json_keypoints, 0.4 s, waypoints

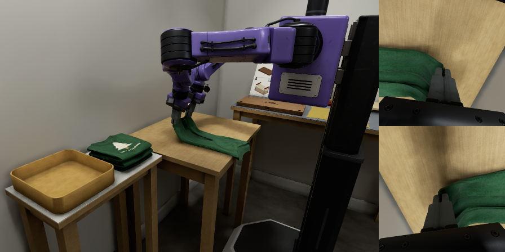R 527 -37 813, 23 10 -97, -97 0 -23, 3. L 524 90 813, 24 -11 -97, 97 0 24, 4. Base. Camera -11 920 1149, 46 -82 -34, -87 -50 4
{"right": {"points": [499.6, -48.6, 929.3, 538.8, -36.9, 815.9, 516.0, -36.8, 810.5]}, "left": {"points": [496.0, 102.5, 928.8, 535.7, 89.7, 815.7, 512.6, 89.7, 810.1]}, "base": [0.0, 0.0, 0.000]}

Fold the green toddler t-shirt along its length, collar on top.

{"right": {"points": [446.1, -51.2, 948.3, 506.7, -37.3, 844.9, 484.7, -37.3, 834.9]}, "left": {"points": [442.1, 103.2, 948.1, 503.2, 89.0, 845.1, 481.1, 88.9, 834.9]}}
